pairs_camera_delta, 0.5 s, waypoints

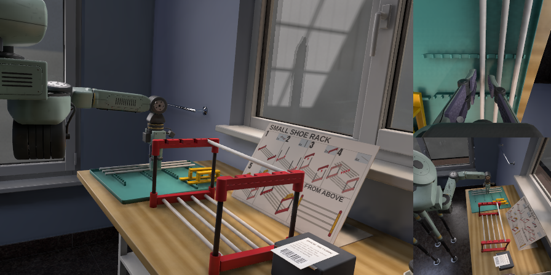R -213 113 1368, -7 98 18, -56 -19 81, 24. Base. Camera 1200, 7 -98 -18

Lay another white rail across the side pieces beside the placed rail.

position x=-1 y=+7 z=+1 rotation rx=+0.1 ry=+0.0 rz=+0.0 grip=-24 | base forward=+0 left=+0 turn_left=+0.0
